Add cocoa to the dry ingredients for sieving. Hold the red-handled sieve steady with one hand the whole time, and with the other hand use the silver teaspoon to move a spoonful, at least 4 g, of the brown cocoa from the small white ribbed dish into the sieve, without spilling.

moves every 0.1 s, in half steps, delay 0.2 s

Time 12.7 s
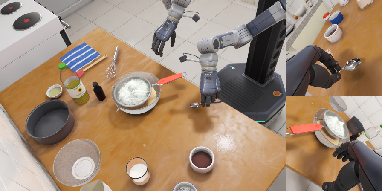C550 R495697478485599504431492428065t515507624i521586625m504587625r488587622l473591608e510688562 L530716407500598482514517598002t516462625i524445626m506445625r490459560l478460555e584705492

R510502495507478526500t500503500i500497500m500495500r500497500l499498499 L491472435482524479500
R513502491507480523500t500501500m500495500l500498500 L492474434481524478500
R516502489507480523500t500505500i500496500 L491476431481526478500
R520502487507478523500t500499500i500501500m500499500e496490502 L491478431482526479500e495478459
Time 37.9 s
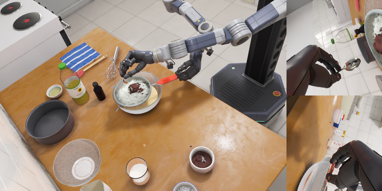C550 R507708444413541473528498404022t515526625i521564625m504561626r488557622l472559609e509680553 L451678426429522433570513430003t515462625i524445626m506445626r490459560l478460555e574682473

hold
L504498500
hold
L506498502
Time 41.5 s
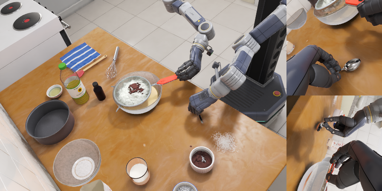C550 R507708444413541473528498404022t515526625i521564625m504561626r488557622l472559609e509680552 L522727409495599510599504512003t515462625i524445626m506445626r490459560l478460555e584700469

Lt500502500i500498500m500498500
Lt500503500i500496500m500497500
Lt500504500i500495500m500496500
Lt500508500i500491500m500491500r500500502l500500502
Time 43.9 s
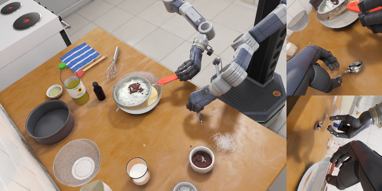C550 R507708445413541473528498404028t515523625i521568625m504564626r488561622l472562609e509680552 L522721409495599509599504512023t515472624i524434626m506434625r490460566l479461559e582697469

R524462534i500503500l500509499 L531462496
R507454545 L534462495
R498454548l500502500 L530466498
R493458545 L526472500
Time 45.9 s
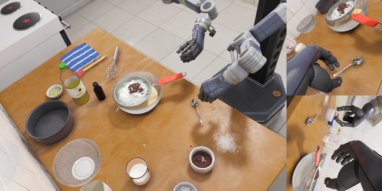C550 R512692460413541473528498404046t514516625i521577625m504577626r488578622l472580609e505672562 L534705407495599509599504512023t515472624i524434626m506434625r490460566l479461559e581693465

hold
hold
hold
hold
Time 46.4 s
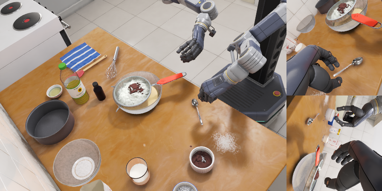C550 R512692460413541473528498404046t514516625i521577625m504577626r488578622l472580609e505672562 L534705407495599509599504512023t515472624i524434626m506434625r490460566l479461559e581693465

done
